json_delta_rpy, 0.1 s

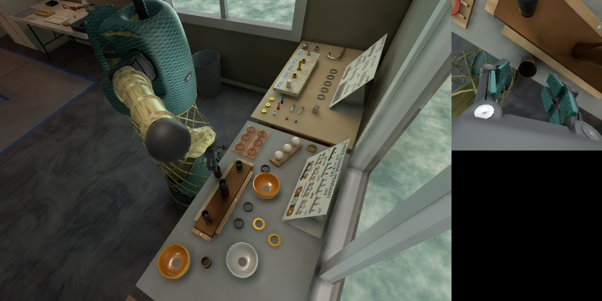R 390 -198 128, 1 0 -100, 20 -98 0, 72. Base. Camera 828 -752 1144, -33 51 -80, 90 43 -10

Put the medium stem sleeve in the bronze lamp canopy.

{"arm": {"position": {"x": -0.2, "y": 0.1, "z": -0.6}}}
